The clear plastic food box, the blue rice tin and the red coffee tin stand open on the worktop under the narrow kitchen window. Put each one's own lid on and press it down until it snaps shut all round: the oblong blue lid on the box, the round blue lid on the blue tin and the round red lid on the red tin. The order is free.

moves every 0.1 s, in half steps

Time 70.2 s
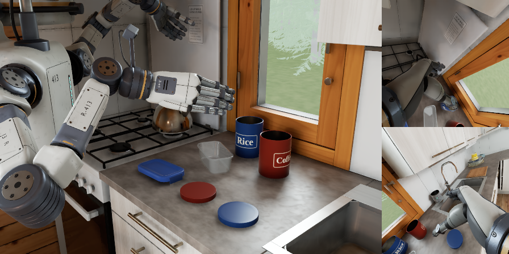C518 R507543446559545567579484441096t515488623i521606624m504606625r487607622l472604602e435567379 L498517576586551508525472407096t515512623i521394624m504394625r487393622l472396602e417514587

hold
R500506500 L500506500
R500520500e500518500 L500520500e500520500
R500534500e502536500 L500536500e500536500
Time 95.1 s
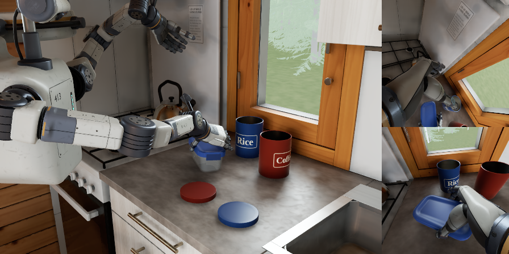C518 R513611545483577562595496531096t507488621i521616618m504595625r487593622l472613596e467568447 L498528576586551508525472407096t515512623i521394624m504394625r487393622l472396602e417526587

R496508500503500490500
R498508500503500490500e495522492
R500508498503500492500
R500508498500500494500
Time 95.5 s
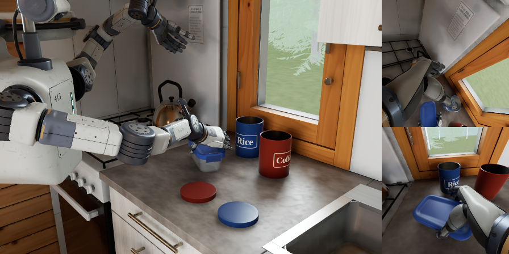C518 R513612545488576564594489531096t507487621i521616618m504595625r487593622l472613596e466572445 L497528576586551508525472407096t515512623i521394624m504394625r487393622l472396602e417526587

hold
hold
Rt501510502m500492500r501497500
Rt500503501m500497500r500499500l500501500
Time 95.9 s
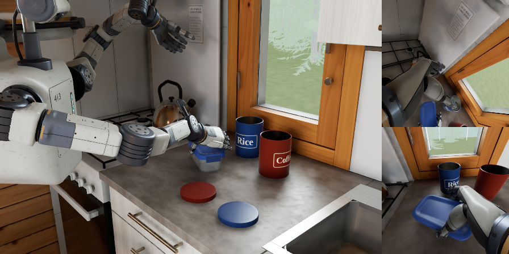C518 R513612545489576564594488531096t509487621i521616618m504596625r487594622l472613596e466572445 L497528576586551508525472407096t515512623i521394624m504394625r487393622l472396602e417526587

Rt500499499i500501499m500501500r500501500l500501499
Rt498497498i500502498m500502500r499502500l500502498
Ri500499500m500502500
Ri500496503
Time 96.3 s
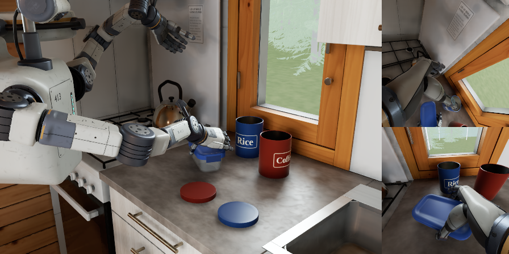C518 R513613545489577563594488531096t508484619i521617617m504598625r487596622l472615594e466572445 L498528576586551508525472407096t515512623i521394624m504394625r487393622l472396602e417526587

Ri500494504
R500496502
R500492500i500497502
R502486500t502500501m500506500r500506500l500499501
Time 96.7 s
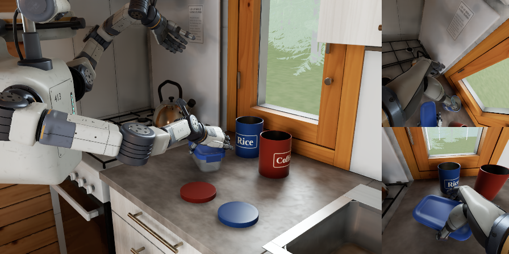C518 R513612545489577563594488531096t507484619i521611621m504598625r487596622l472615594e466572445 L498528576586551508525472407096t515512623i521394624m504394625r487393622l472396602e417526587

R502482500t505500501m500513497r501514498l500497503
R500476502t506500501r501514497l500496503
R500476500r501510497
R500484498t503499501l500497502
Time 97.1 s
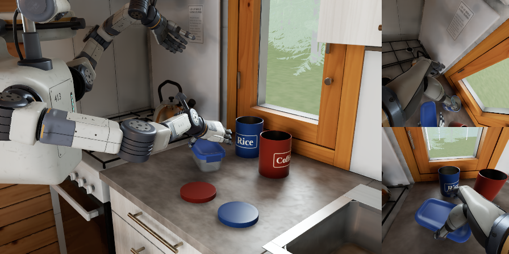C518 R513607545489577563594488531096t513484620i521611621m504611622r488611619l472611597e467570445 L498528576586551508525472407096t515512623i521394624m504394625r487393622l472396602e417526587

Rt502499500m500501500
hold
hold
R500500502t501511504i500489504m500489503r500490503l501490506
R498500504t501510504i500488504m500488503l501490507
